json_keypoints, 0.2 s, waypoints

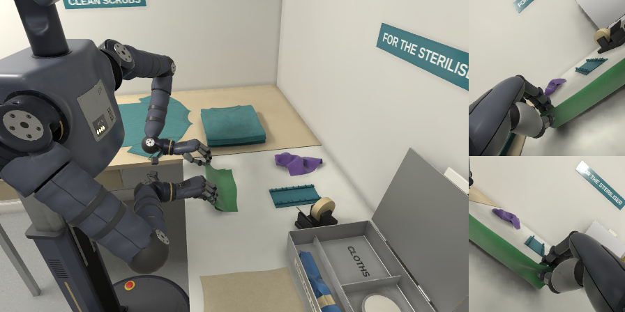R 358 131 909, 60 23 -77, 71 29 64, 0, tips 16 39 124, 21 53 126, 4 52 125, -13 47 122, -27 50 110. L 312 326 908, 64 6 -77, -76 -7 -64, 1, tips 15 -41 122, 21 -56 124, 4 -57 124, -13 -53 122, -28 -55 109. Base. Camera 496 -663 1611, -6 83 -56, 100 6 -1
{"right": {"points": [286.1, 103.3, 1001.0, 350.6, 128.0, 902.4, 364.9, 133.7, 915.2], "thumb": [15.5, 38.5, 123.6], "index": [21.0, 52.6, 125.6], "middle": [3.7, 52.2, 124.8], "ring": [-12.8, 46.9, 122.0], "little": [-27.2, 49.6, 109.7]}, "left": {"points": [235.3, 318.8, 1000.0, 304.0, 324.9, 901.3, 319.9, 326.3, 914.7], "thumb": [15.4, -40.6, 122.2], "index": [20.7, -55.5, 124.3], "middle": [4.2, -57.4, 124.5], "ring": [-12.5, -53.2, 121.9], "little": [-27.8, -55.1, 109.2]}, "base": [0.0, 0.0, 0.000]}

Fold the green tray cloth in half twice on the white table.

{"right": {"points": [286.2, 102.5, 1026.5, 350.7, 127.2, 927.8, 365.0, 132.9, 940.6], "thumb": [16.2, 44.7, 121.5], "index": [20.6, 48.1, 124.0], "middle": [3.8, 50.5, 124.1], "ring": [-12.8, 46.8, 122.0], "little": [-27.1, 50.2, 109.6]}, "left": {"points": [235.3, 318.5, 1026.3, 304.3, 324.7, 927.8, 319.6, 326.0, 940.6], "thumb": [15.4, -42.2, 121.6], "index": [20.2, -54.1, 123.5], "middle": [4.2, -57.0, 124.4], "ring": [-12.6, -53.2, 121.9], "little": [-27.7, -55.1, 109.2]}, "base": [0.1, 0.0, 0.000]}
